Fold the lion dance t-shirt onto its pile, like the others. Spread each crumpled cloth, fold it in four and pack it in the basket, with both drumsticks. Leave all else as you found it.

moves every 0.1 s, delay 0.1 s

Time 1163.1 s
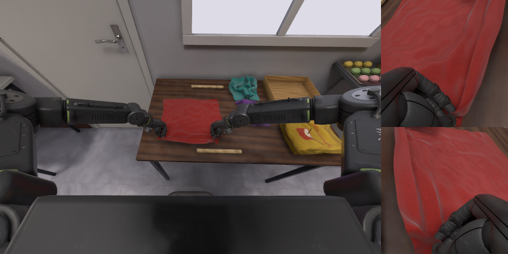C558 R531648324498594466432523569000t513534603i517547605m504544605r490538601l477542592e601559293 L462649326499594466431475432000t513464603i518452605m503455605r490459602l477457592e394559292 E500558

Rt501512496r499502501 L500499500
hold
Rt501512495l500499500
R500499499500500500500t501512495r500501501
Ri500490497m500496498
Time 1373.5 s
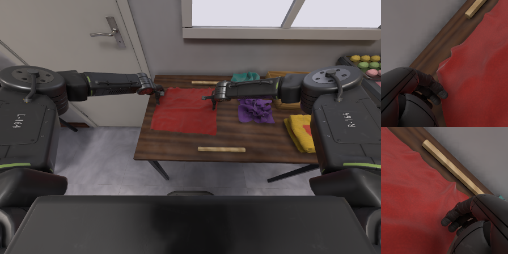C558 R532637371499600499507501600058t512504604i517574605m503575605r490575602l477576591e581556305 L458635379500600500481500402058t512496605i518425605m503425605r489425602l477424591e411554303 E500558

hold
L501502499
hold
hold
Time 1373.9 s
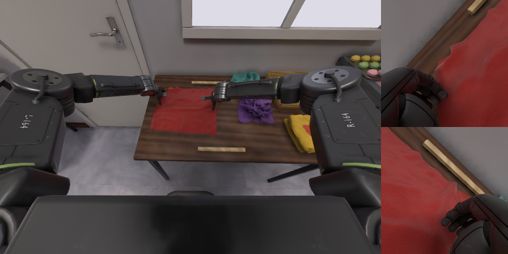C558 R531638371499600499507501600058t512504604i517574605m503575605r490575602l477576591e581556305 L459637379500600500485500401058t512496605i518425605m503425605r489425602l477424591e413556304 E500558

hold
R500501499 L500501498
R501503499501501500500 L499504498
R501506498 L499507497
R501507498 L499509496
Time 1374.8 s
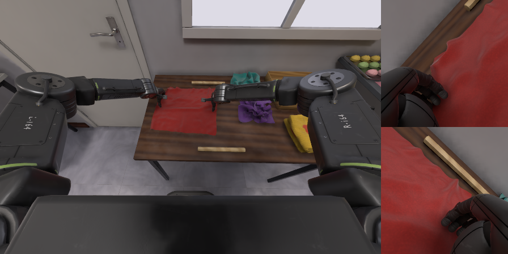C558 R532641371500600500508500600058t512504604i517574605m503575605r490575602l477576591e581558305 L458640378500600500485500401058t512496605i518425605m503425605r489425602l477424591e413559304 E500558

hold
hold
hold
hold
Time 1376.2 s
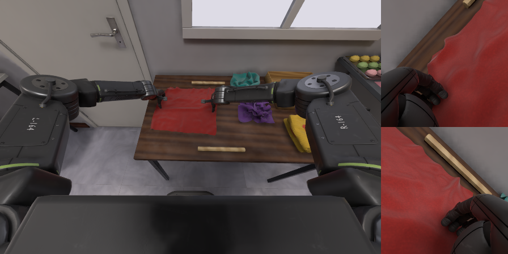C558 R532642372500600501508499600058t512504604i517574605m503575605r490575602l477576591e580560306 L458642379500600501485501401058t512496605i518425605m503424605r489425602l477424591e414560305 E500558

Rm501499501
Lm501501501
Rt501499501 Lt501500500m501501501
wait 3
Rt501501500i500499500m500499500r500495500l500496501
Rt501509500i500495500m500497500r500494500l500495501 Lt500496500i500505500m500504500r500504500l500504500
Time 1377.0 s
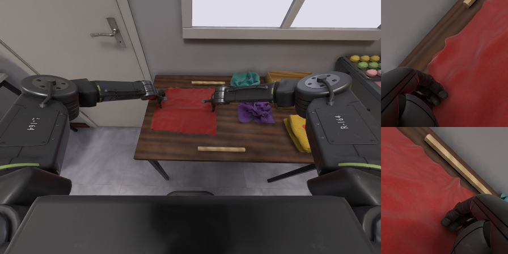C558 R532642372500600501508499600058t512505605i517574605m504575605r490575602l477576591e580559306 L458642379500600501485501401058t513496604i518425605m503425605r489425602l477424591e414560305 E500558

Rt501519498i500490500m500494499 L500503498500500500500t500490500i500510500m500510500r500509500l500509500
Rt502530495i500485499m500491499l500497500 Lt500488500i500513500m500512500r500512500l499511500
R501502500t503530493i500485498m500490499r500496500l500495500 Lt500488500i500512500m500512500r500512500
Rt503525492i500484496m500487498r500491500l500491500 Lt501488500i500512500m500512500r500512500l499508499
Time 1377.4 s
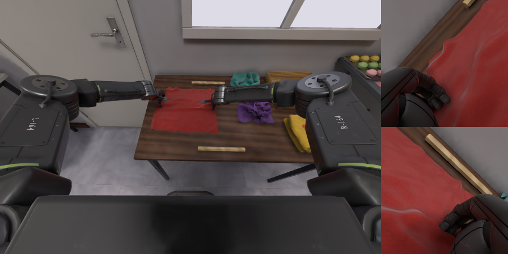C558 R532642371500600501508499600028t513525603i517563605m504568605r490569602l477570592e580559306 L458642379500600501485501401043t512491604i518436605m503435605r489435602l477435592e413560305 E500558

Rt501515494i500485496m500487498r500487500l500488500 Lt501489500i500507500m500511500r500508500l500509500
R500502499i500489498m500489499r500488500l500489500 Lt501489500i500505500m500505500r500505500l500505500
Ri500491499m500493500r500491500l500492500 Lt501488500i500504500m500504500r500503500l500504500
Rt500507498i500490498m500494500r500494500l500494500 L500503499t501491498i500506499m500502499r500507500l500506500
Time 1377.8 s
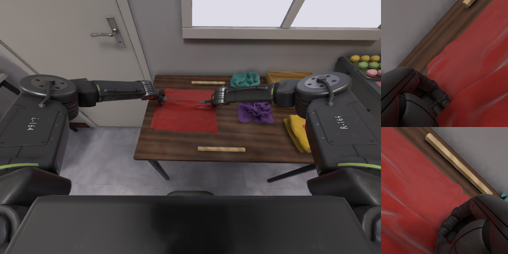C558 R532643371500600501508499600000t515540598i517551603m504553603r490556602l476557592e580560306 L458642379500600501485501401025t512483605i518445605m503446605r489445602l477443592e413560305 E500558

R500502500t501509497i500489497m500495500r500495500l500495500 Lt502480494i499512496m500507498r500508500l500508500
R500503500m500495500r500495500l500495500 Lt503474490i499516494m500510497r500508500l500508500
Rt500506498 Lt503480492i499512496m500508498
Rt499503500i499491498r500497500l501497500 Lt502489496i500508498r500503500l501503500
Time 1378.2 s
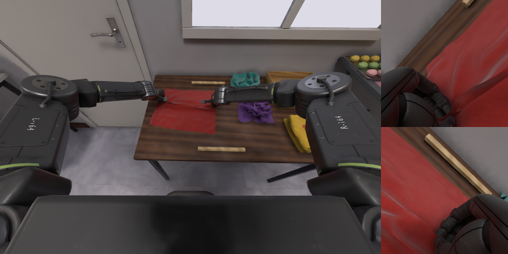C558 R532642371500600501508499600000t515540599i518551604m504549604r489549602l476551592e580560306 L458642379500600501485501401001t513467601i517455603m503452603r489453603l476452592e414560305 E500558

R500503499t499499502i499494499m500498500r500498500l501497500 L500503499t501492497i500507498m500504499r500503500l501503500
R500502499t499496502i500495499m500499500r500498500 Lt501496499i500505499m500503500r500503500l500503500
Rt499495502i500497499r500498500l500498500 Lt500499500i500504499r500503499l500503500
Rt499495502i500498500r500498500 Lt500501501i500502500r500503499
Rt499496502i500500501m500501501 Lt500502501m500501500l500502500
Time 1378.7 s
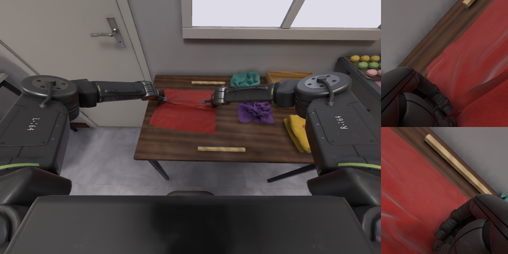C558 R532642371500600501508499600000t514535602i517548604m504548604r489546602l477547592e580560306 L458642379500600501485501401001t513468602i517456604m503454604r489457603l477456592e413560305 E500558

R501503499t499496502i500501501l500499500 Lt500502501i500501501m500501501
R501503499r500499500 Lt500503501i500500501
Rm500500501l500499500 Lm500500501r500501500
Rr500499500 Lr500502500l500501500
Rt499497501l500499500
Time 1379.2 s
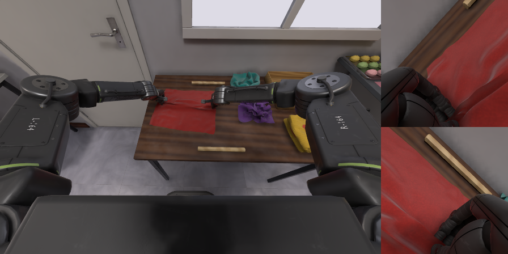C558 R532642372500600501508499600003t513532603i517548605m504548605r489544602l477546592e580560306 L458642379500600501485501401003t513472603i517457605m503455605r489460602l477458592e414560305 E500558

Rr500499500 Lt500501501
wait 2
R500500499 Lm500501500l500501500
R500496499499500500500
R501491499
R501487499
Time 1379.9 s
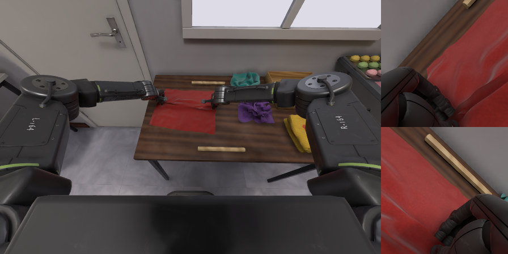C558 R532642371500600501508499600005t513531604i517548605m504548605r489543602l477545592e580560306 L458642379500600501485501401003t513471604i517456605m503456605r489461602l477459592e413560305 E500558

R500488499i500501500m500501500r500501500l500501500
Rt500496500i500504500m500504500r500509500l500510500
hold
R500498500m500503500l500507500 Lr500501500
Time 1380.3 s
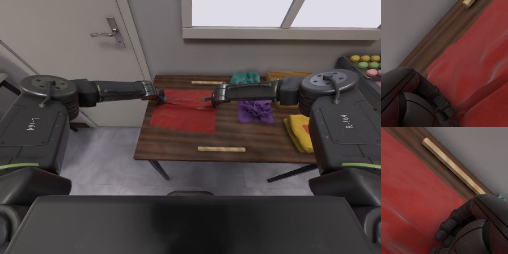C558 R532639371500600500508500600010t513528604i517550605m503550605r489548602l477550592e581558305 L458642379500600501485501401002t513471604i517456605m503456605r489461602l477460592e413560305 E500558

Rr500503500
R500500499 L500500499
hold
hold
L500500499
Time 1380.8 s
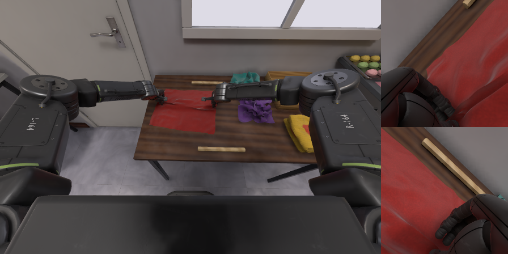C558 R532639371500600500508500600014t513526604i517552605m503552605r489553602l477554592e581557305 L458642379500600501485501401003t513472604i517456605m503456605r489461602l477460592e413560304 E500558

R500499499 Li500501500
Rt500497500i500503500m500503500r500503500l500503500
R500498499t500492500i500509500m500509500r500509500l500508500
R500496498t500487500i500514500m500513500r500512500l499513500 Ll500501500
R500495498500501500500t500483500i500517500m500514500r500515500l499517500
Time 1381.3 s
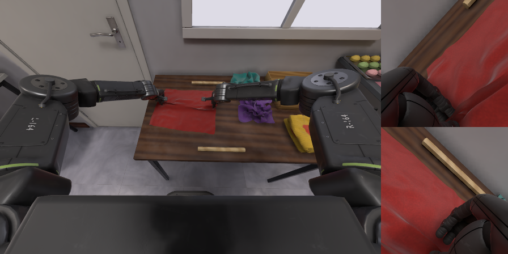C558 R532639371500600500508500600020t513523604i517556605m503556605r489556602l477558592e582557305 L458642379500600501485501401003t513472604i517457605m503456605r489462602l477460592e413560304 E500558

R500494497t500484500i500515500m500515500r500512500l501513499
R499495497r500511500
R499496496l501504499
R499497496
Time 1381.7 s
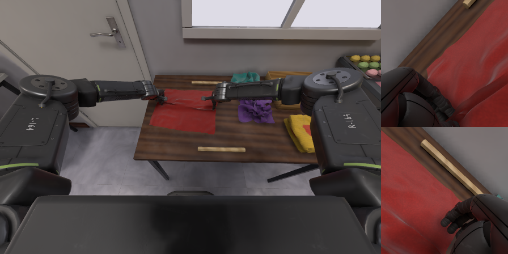C558 R532637370500600500509500600056t513505604i517574605m503573605r489572603l477573592e582557305 L458642378500600501485501401003t513472604i517457605m503456605r489462602l477461592e413560304 E500558

R499498496m500501500
R499499495
R499501495
R499502495
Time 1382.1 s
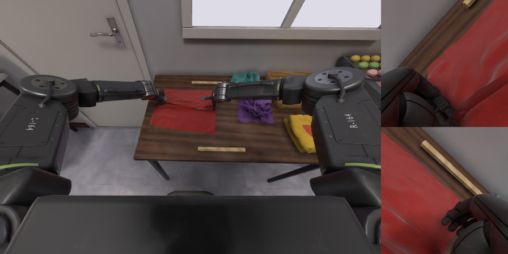C558 R532637369500600500509500600060t513503604i517575605m503575605r489576603l477576591e582556305 L458642378500600501485501401003t513472604i517457605m503456605r489462602l477461592e413560304 E500558

R499503496
hold
hold
hold
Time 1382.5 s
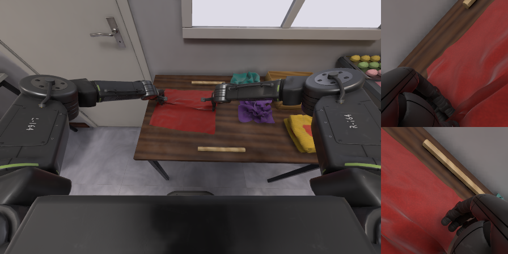C558 R531637368500600500509500600060t513503604i517575605m503576605r489576603l477576591e583557304 L458642379500600501485501401003t513472604i517457605m503456605r489462602l477461592e413560304 E500558

hold
R500501499501501500500
R500504498
R500507498
R500508498
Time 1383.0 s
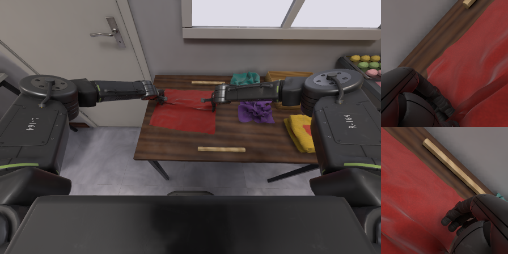C558 R531638368500600501510499600060t513503604i517575605m503576605r489576603l477576591e583557304 L458642379500600501485501401003t513472604i517457605m503456605r489462602l477461592e413560304 E500558

R501508499
R501507499
R501505499
R500503499
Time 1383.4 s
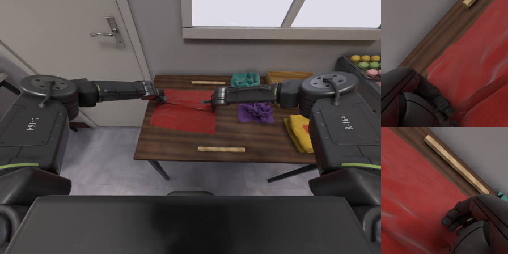C558 R531641368500600501510499600060t513503604i517575605m503576605r489576603l477576591e582559304 L458642379500600501485501401003t513472604i517457605m503456605r489462602l477461592e413560304 E500558

hold
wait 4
R500500499
R500501499
R500502499
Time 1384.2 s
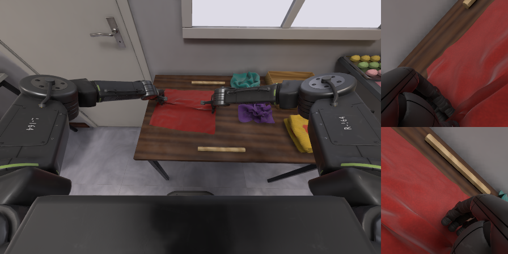C558 R531641368500600501510499600060t513503604i517575605m503576605r489576603l477576591e582560304 L458642379500600501485501401003t513472604i517457605m503456605r489462602l477461592e413560304 E500558

R500503499
R500503499
R500503499
hold
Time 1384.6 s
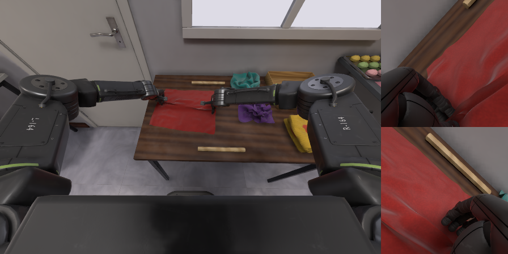C558 R531642368500600501510499600060t513503604i517575605m503575605r489576603l477576591e582560305 L458642379500600501485501401003t513472604i517457605m503456605r489462602l477461592e413560304 E500558

hold
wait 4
Rt500507500i500493500m500494500r500495500l500494501
Rt500513500i500487500m500489500r500490500l500489500
Rt500513500i500487500m500488500r500489500l500489500
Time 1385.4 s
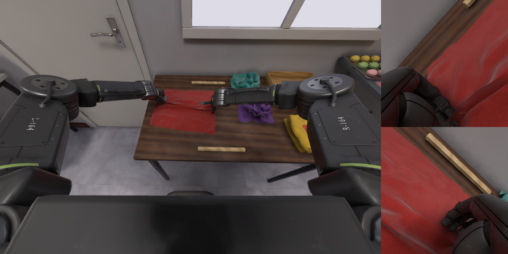C558 R531642368500600501510499600056t512504604i517572605m503573605r489573603l477572593e582560305 L458642379500600501485501401003t513472604i517457605m503456605r489462602l477461592e414560305 E500558

Rt500513500i500488500m500488500r500488500
R501503499t501512500i500489500m500488500r500488500l499493499
Rt501511500i500496500m500489500r500489500l500491500
Rt501511500i500495500m500495500r500494499l500495500
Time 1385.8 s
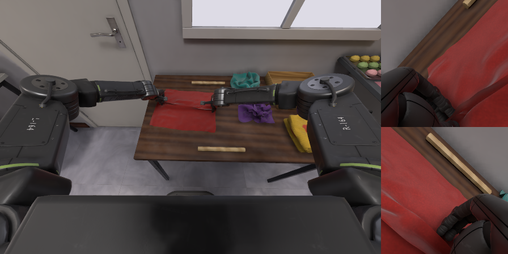C558 R531642368500600501510499600030t512515604i517556605m503558605r489558603l477561592e582560305 L458642379500600501485501401003t513472604i517457605m503456605r489462602l477461592e414560305 E500558

Rt501503500i500499500m501500500r500495499l500494500
R501502500t501511497i500492498m500497499r500494500l500494500
Rt502522493i500487496m500493498r500494500l500493500
Rt503528489i499484494m500491497
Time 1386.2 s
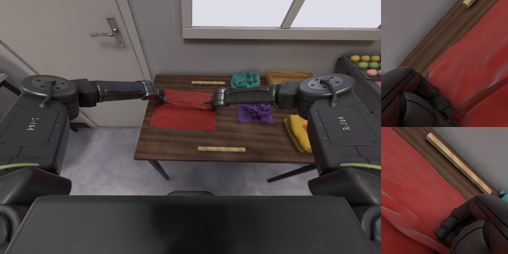C558 R531642368500600501510499600016t513523603i517551604m504553605r489550602l477552592e582560305 L458642379500600501485501401003t513472604i517457605m503456605r489462602l477461592e414560305 E500558

R500501499t503521492i499488496m500493498r500497500l500497500
R500501498t502514495m500495499r500497500l500497500
R500502499t501509497i500491498l500497500
Rt501506498i500492498m500496499r500497500l500496500
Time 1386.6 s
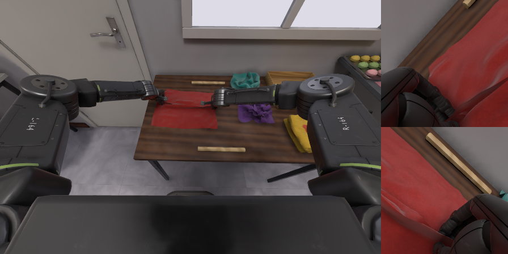C558 R531642368500600501510499600000t513534601i517546604m503548604r489546602l477548592e582560305 L458642379500600501485501401003t513472604i517457605m503456605r489462602l477461592e413560304 E500558

Rt500502500i501494499m500497500r500497500
Rt500500501i501495499r500497500l500497500
Rt500498501i500496499r500497500
R500503498t500498501i500497500m500498500l500498500
Rt500498501i500499500r500498500
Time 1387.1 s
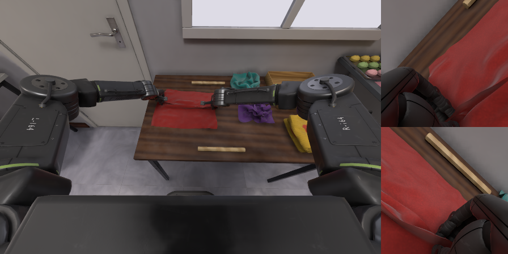C558 R531642369500600501510499600001t513532602i518545604m503547604r489543602l476544592e582560305 L458642379500600501485501401003t513472604i517457605m503456605r489462602l477461592e413560304 E500558

Rt500498501
Rl500499500
Rt500498501m500500501
Ri500500501
Rt500497501
Rr500499500l501499500
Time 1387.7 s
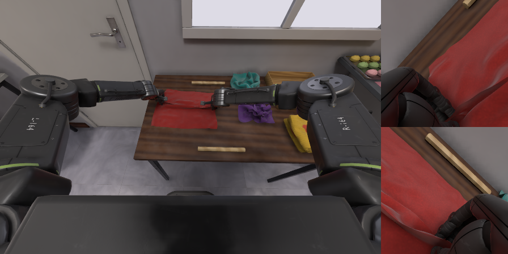C558 R531642369500600501510499600002t513530603i518544605m503545605r489540602l476542592e582560305 L458642379500600501485501401003t513472604i517457605m503456605r489462602l477461592e414560304 E500558

Rt500499500r500498500
R500503498l500499500
hold
Rt500499501
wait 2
Ri500499500m500499500l500499500
Rt500499500
hold
